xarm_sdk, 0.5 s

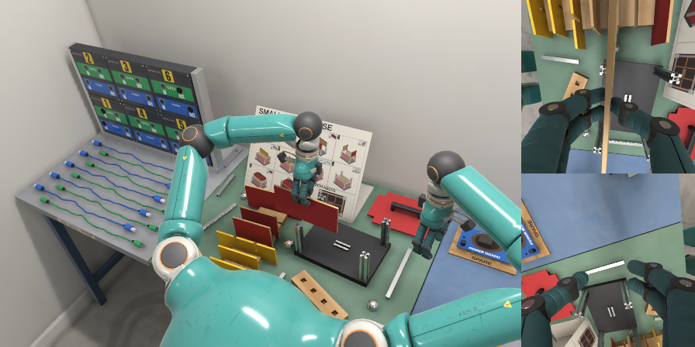R 427 -251 248, 0 0 -100, -97 26 0, 45, tips 0 -32 145, 12 30 147, -12 30 147. L 452 98 234, -8 5 -100, 100 -1 -8, 0, tips 0 9 145, 12 -8 146, -12 -8 146. Base. Camera -337 -371 1124, 60 47 -65, 52 -84 -12
right.set_servo_cartesian([427.5, -250.9, 248.1, -179.9, -0.1, -104.8])
right.set_gripper_position(301)
right.move_thumb(0.0, -31.6, 145.0)
right.move_index(11.5, 30.0, 146.9)
right.move_middle(-11.5, 30.1, 146.9)
left.set_servo_cartesian([451.7, 98.2, 233.5, -175.1, -2.7, 89.2])
left.set_gripper_position(0)
left.move_thumb(0.0, 8.8, 144.8)
left.move_index(11.5, -8.1, 146.0)
left.move_middle(-11.5, -8.1, 146.0)
base.move(0.0, 0.0, 0.0)

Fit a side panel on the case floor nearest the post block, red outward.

right.set_servo_cartesian([427.3, -250.7, 248.2, -179.9, -0.1, -104.8])
right.move_thumb(0.0, -31.6, 145.1)
right.move_index(11.5, 30.1, 146.9)
right.move_middle(-11.5, 30.0, 147.0)
left.set_servo_cartesian([428.3, 10.4, 233.6, -175.4, -3.4, 86.9])
left.move_thumb(0.0, -15.7, 130.3)
left.move_index(11.5, 9.6, 136.4)
left.move_middle(-11.5, 9.7, 136.4)
